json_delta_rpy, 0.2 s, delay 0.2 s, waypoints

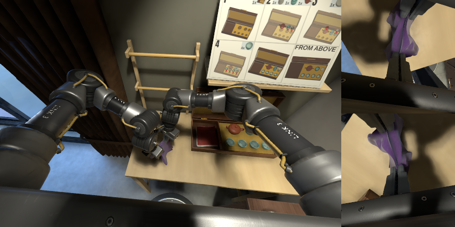R 443 57 118, -10 13 -99, 56 83 5, 3. L 373 103 121, 17 -7 -98, -56 -83 -4, 2. Base. Head 5 52. Camera 125 5 758, 62 5 -78, 8 -100 0

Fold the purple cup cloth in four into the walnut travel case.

{"right": {"position": {"x": -1.0, "y": -19.0, "z": 33.8}, "rotation": {"roll": 0.6, "pitch": -0.8, "yaw": -7.8}, "grip": 0.05}, "left": {"position": {"x": 6.5, "y": -9.6, "z": 34.1}, "rotation": {"roll": 0.2, "pitch": -2.0, "yaw": -8.3}, "grip": 0.04}, "base": {"forward": -0.2, "left": 0.0, "turn_left": 0.0}, "head": {"pan": -0.8, "tilt": -0.7}}
